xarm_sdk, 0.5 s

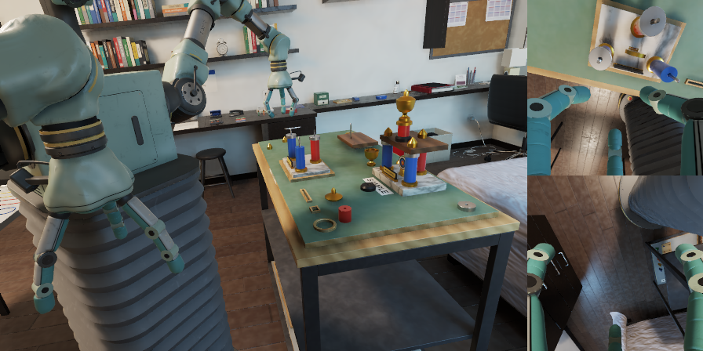R 354 -146 234, 0 0 -100, 0 100 0, 142, tips 0 -82 147, 71 41 147, -71 41 147. L 17 672 245, 0 0 -100, 100 2 0, 65, tips 0 41 146, 35 -20 146, -35 -21 146. Base. Camera 728 -264 463, -62 69 -37, 77 63 -10
right.set_servo_cartesian([353.6, -145.6, 233.8, -180.0, -0.2, 179.9])
right.set_gripper_position(850)
right.move_thumb(0.0, -81.8, 146.7)
right.move_index(70.7, 40.8, 146.7)
right.move_middle(-70.7, 40.8, 146.7)
left.set_servo_cartesian([17.0, 672.2, 245.4, -179.9, -0.2, 91.1])
left.set_gripper_position(390)
left.move_thumb(0.0, 40.5, 146.3)
left.move_index(35.1, -20.4, 146.2)
left.move_middle(-35.2, -20.6, 146.4)
base.move(0.0, 0.0, 0.0)

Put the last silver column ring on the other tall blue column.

right.set_servo_cartesian([353.3, -146.2, 233.8, -180.0, -0.2, 179.9])
left.set_servo_cartesian([17.6, 650.8, 267.4, -179.9, 0.1, 90.8])
left.set_gripper_position(392)
left.move_thumb(0.0, 40.2, 146.2)
left.move_index(35.6, -20.6, 146.1)
left.move_middle(-35.3, -20.8, 146.3)
